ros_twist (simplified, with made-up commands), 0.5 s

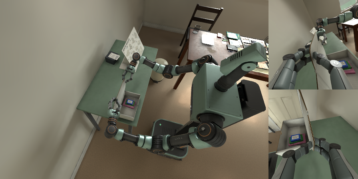R 633 -161 965, 18 78 -60, 98 -22 1, 0, tips 0 -9 145, 12 5 146, -12 6 146. L 623 94 1064, 21 -97 -13, -86 -12 -49, 0, tips 0 6 145, 12 -12 147, -12 -6 145. Base. Camera 416 488 1906, 10 -53 -84, -96 -27 5

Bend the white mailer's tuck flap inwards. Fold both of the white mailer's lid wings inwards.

right_twist: {linear: {x: 0.000, y: 0.000, z: 0.000}, angular: {x: 0.00, y: 0.00, z: 0.00}}
right_gripper: {position: 0.000}
right_thumb: {thumb_x: 0.000, thumb_y: 0.000, thumb_z: 0.000}
right_index: {index_x: 0.000, index_y: 0.000, index_z: 0.000}
right_middle: {middle_x: 0.000, middle_y: 0.000, middle_z: 0.000}
left_twist: {linear: {x: -0.036, y: 0.000, z: -0.043}, angular: {x: 0.27, y: -1.22, z: -0.17}}
left_gripper: {position: 0.000}
left_thumb: {thumb_x: 0.000, thumb_y: 0.000, thumb_z: 0.000}
left_index: {index_x: 0.000, index_y: 0.001, index_z: -0.003}
left_middle: {middle_x: 0.000, middle_y: -0.003, middle_z: 0.001}
cmd_vel: {linear: {x: 0.000, y: 0.000}, angular: {z: 0.000}}
